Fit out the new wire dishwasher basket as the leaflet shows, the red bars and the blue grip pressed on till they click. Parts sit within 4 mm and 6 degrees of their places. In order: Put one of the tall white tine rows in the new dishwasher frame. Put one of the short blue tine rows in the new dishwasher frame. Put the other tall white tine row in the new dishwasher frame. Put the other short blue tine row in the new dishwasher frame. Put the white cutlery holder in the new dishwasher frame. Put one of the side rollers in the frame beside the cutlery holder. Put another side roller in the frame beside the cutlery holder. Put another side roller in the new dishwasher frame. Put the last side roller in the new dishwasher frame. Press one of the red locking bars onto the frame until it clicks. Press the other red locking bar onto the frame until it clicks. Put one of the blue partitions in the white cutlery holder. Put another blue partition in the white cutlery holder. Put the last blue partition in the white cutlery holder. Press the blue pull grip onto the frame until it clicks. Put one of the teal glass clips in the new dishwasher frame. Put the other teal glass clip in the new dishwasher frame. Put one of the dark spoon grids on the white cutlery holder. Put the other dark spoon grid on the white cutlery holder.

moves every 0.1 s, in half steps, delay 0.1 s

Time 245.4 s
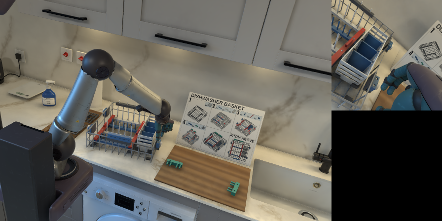C528 R522687531500600500526500597028t515525625i524569625m506568625r490540566l479539559e460584463

R619562486501506498500
R587596490
R555618493498504499500
R525616496
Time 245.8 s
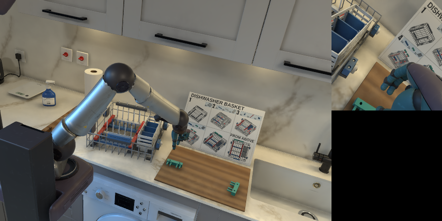C528 R539700529499600500528500596028t515525625i524569625m506568625r490540566l479539559e476594463

R507598498
R498562499501500498500
R497530498
hold
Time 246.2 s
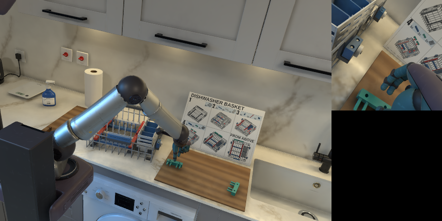C528 R540713529500600500529500596028t515525625i524569625m506568625r490540566l479539559e484601463

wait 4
R496498499
hold
hold
R496498499
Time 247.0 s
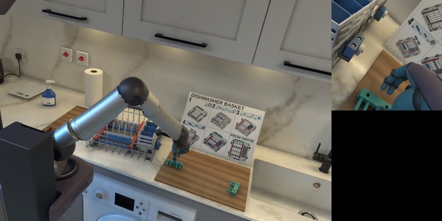C528 R539713529500600500529500596028t515525625i524569625m506568625r490540566l479539559e484601463

hold
hold
R497516498
R497534498
R497544498
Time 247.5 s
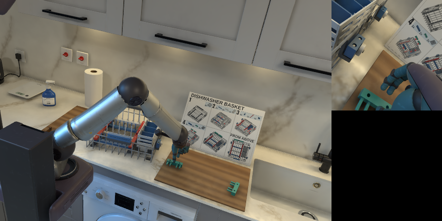C528 R539715529500600500529500596028t515525625i524569625m506568625r490540566l479539559e485602462

R498538499
R498524499
hold
hold
